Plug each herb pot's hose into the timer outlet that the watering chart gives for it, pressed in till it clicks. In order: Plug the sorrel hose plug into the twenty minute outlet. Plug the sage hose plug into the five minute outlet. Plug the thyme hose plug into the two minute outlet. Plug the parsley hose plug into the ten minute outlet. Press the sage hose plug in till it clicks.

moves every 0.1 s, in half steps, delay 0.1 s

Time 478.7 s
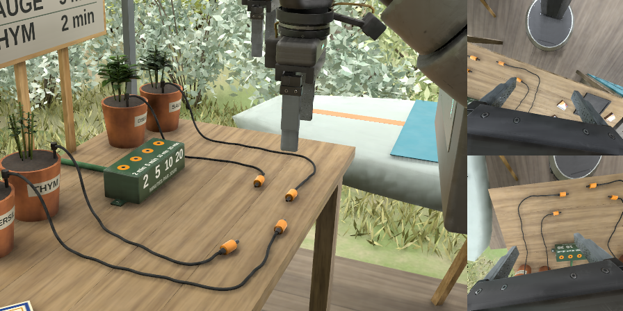C522 R514570561500600500474500403110e573475565 L520571442500600500474500403110e491478392

hold
R502500501
R508498508497498503500
R518498519492496509500e546510520
R531500529487492516500e577518533
R540506533482488523500e599532543
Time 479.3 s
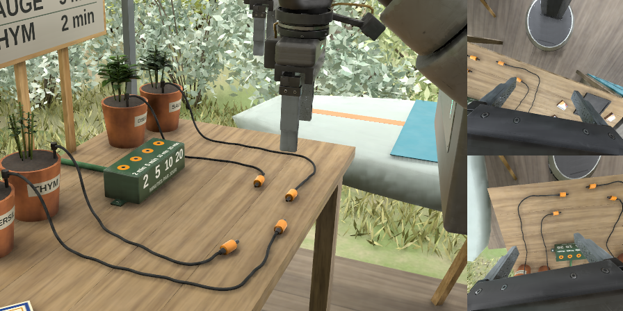C522 R515570562499600499475498403110e577476566 L520571442500600500474500403110e491478392

R544514525477484529500e612552548
R538526512472478534500e618572549
R526534496473474538500e611588546
R513538480474472541500e596600541
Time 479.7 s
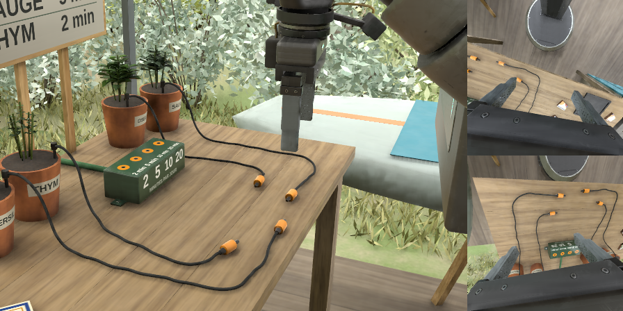C522 R524573568480596481488478403110e598486576 L520571442500600500474500403110e491478392

R500534465476472540500e575602534
R490530458480474537500e554596527
R485522459485478530500
R488514467489486521500
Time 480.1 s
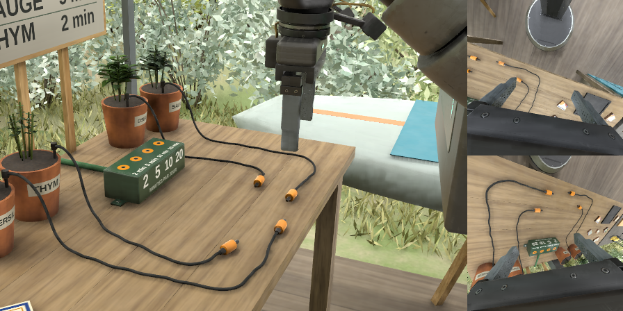C522 R524580562462583460515462409110e613505583 L520571442500600500474500403110e491478391

R493506480495492511500
R497502492
hold
hold
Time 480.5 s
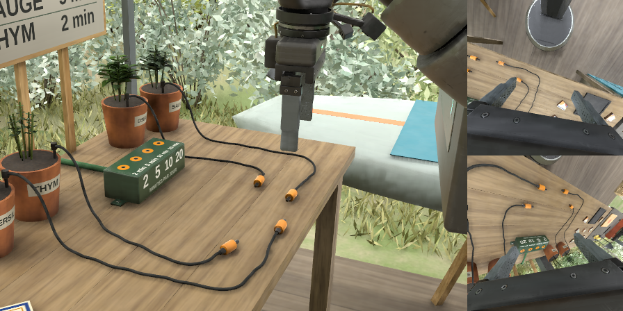C522 R523582558457577453525460412110e616512585 L520571442500600500474500403110e491478392

hold
hold
R502502501499500502500
R503504503
R506510507501500503500e508516501
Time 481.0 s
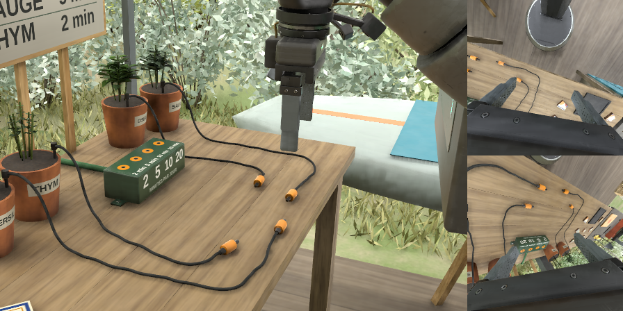C522 R523582558456577453525460412110e616513585 L520571442500600500474500403110e491478392

R507516509503498503500e512522503
R508522512503496503500e509528504
R510526513505496504500e512532503
R510530511505494504500e509536504
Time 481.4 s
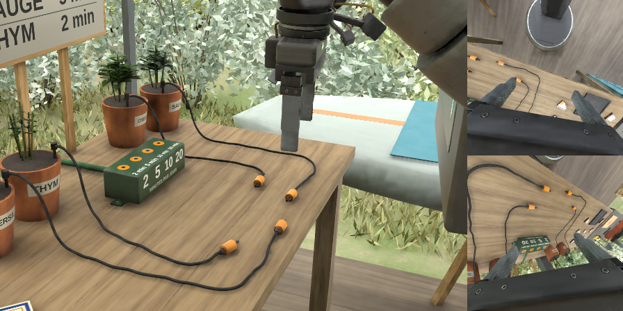C522 R524585560456576453527462412110e618517585 L520571442500600500474500403110e491478392

R508536506505492504500e507538505
R506540502507490505500e500544504
R503546497507486505500e497550507
R501546494508482506500e487550505
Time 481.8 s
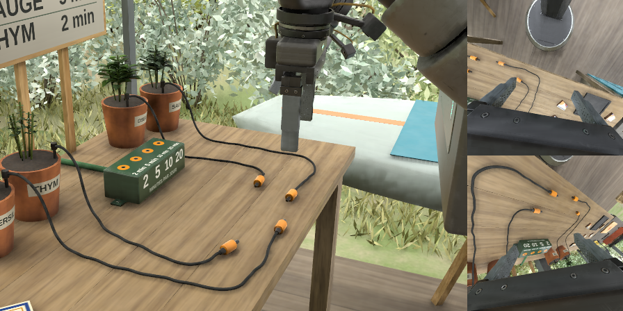C522 R526593561455576453534466412110e619524586 L520571442500600500474500403110e491478391

R498550488509478504500e480550507
R493548482511476505500e473550506
R490546478511474505500e467544505 Le500500500
R486542477513470506500e459538509
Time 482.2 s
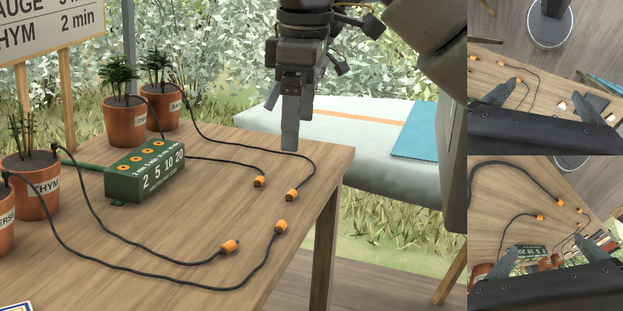C522 R525602559460578452549473417110e615534587 L520571442500600500474500403110e491478392

R482540475515466504500e449532508
R483538473516464503500e446526505
R483532479516464503500e446516503
R484526482518464503500e444508504
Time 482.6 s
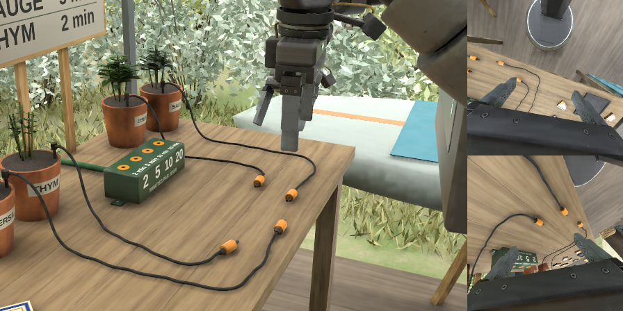C522 R522610554469581451567483428110e606541588 L520571442500600500474500403110e491478392

R486518487519464502500e442498503
R488514493520464500500e443492501
R487508499520466500500e445488500
R488506503520470500500e453486497
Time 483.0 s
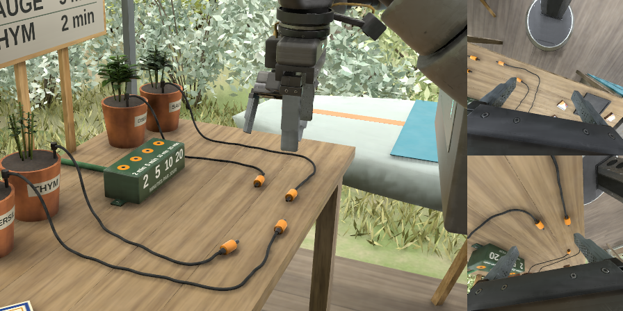C522 R519614552479587455584492446110e595541589 L520571442500600500474500403110e491478392

R491502507519472502500e459480500
R494500508517476501500e468482497
R496498509515480500500e472484499
R496496509512484498500e475484498
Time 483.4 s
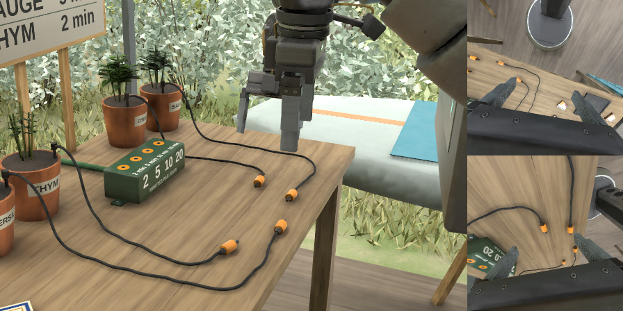C522 R517614553486592463592499461110e587538588 L520571442500600500474500403110e491478392

R497498507509488499500
R498498506
R501498503503498499500
hold
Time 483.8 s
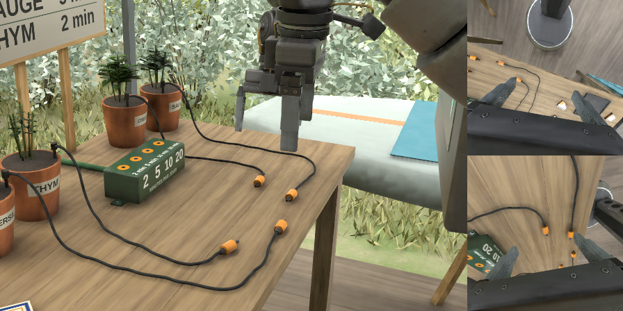C522 R517614555489594467595500468110e583536588 L520571442500600500474500403110e491478392

hold
hold
R497514492500498500460
R495530487500498500460
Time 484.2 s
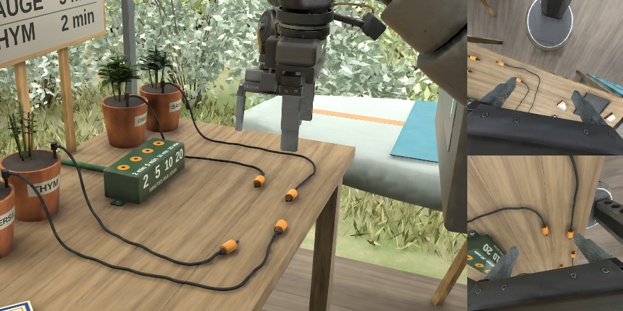C522 R517614555489594467595500468110e583536588 L520571442500600500474500403110e491478392

R495550482497498501460
R495562482497500501460
R496560483497500501460
R495544487499500502467
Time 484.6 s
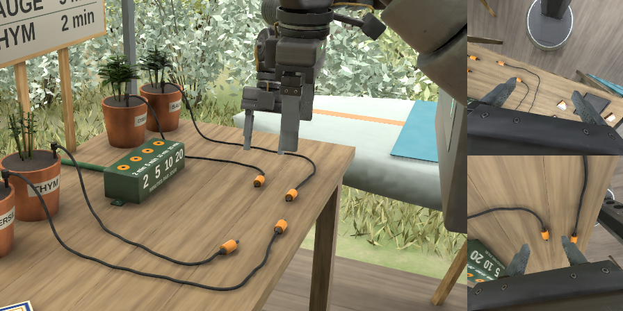C522 R516624551489593466595500469056e581539587 L520571442500600500474500403110e491478392

R497526492
R500512496
hold
hold
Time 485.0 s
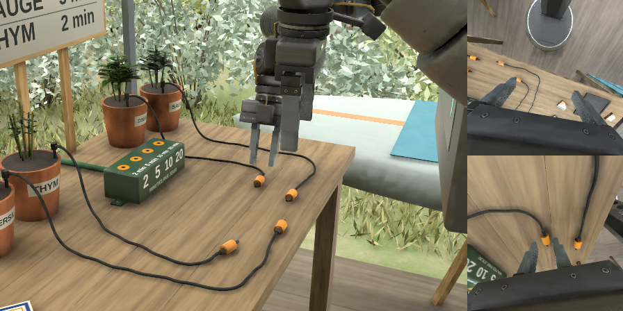C522 R515629550489593466595500469030e579542587 L520571442500600500474500403110e491478392

hold
R498514495
R495528487500502500500
R494536484
R495532487
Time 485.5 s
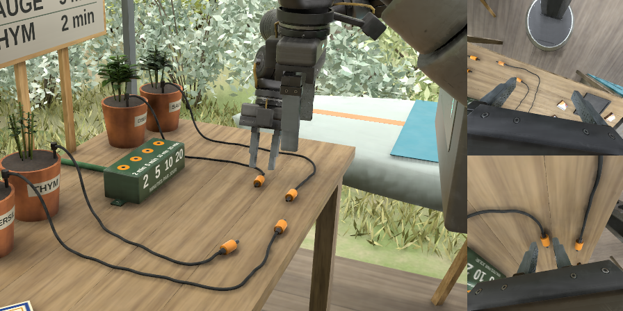C522 R515632549489593466595500469030e578544586 L520571442500600500474500403110e491478392

R498526490e488506497
R499516493
R499506497
hold
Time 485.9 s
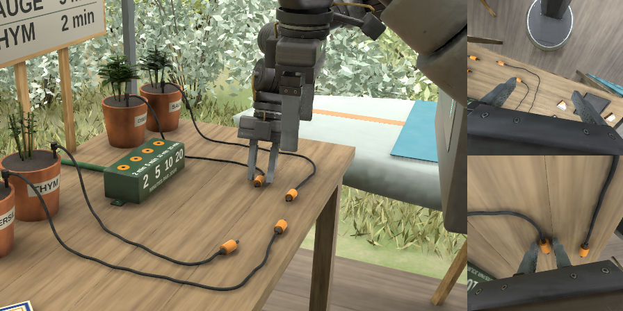C522 R514637547489593466595500469030e576546585 L520571442500600500474500403110e491478392

R500500500
R500500500500500500470
hold
hold
hold
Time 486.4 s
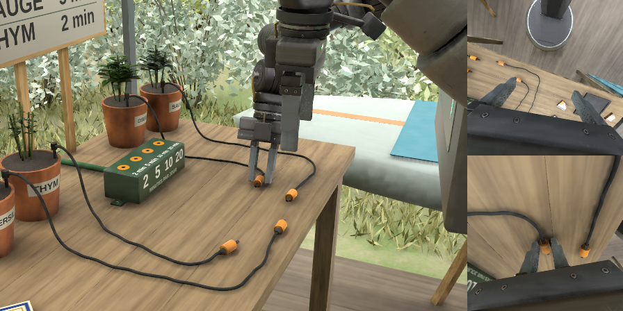C522 R514638547489593466595500469018e576546585 L520571442500600500474500403110e491478392

hold
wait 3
R496478500503496499500 L503496497
R490456502508490497500 L505492493500502500500
R482446505519476495500 L510486487
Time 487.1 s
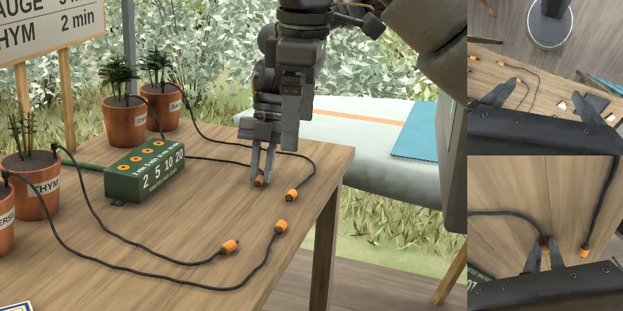C522 R514637547489593466595500469016e575545585 L520571442500600500474500403110e491478391

R477450508529462493500 L514482482500504500500
R472456510535454493500 L518476479500504500500
R467460512537452494500e417452471 L521472476500506500500e507488488
R464464513538452499500e420440468 L526468476500506500500e515474476
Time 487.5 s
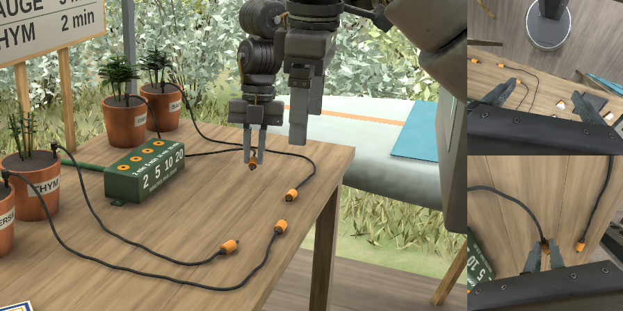C522 R510626548498598481600501491016e565539583 L523567439500600500472500404110e492475389

R461464516538452503500e429442467 L527468472500506500500e520468469
R460466518536452507500e445456470 L528466471500506500500
R456468516535452509500 L530466471500506500500
R453472517535452511500 L526466474498506499500
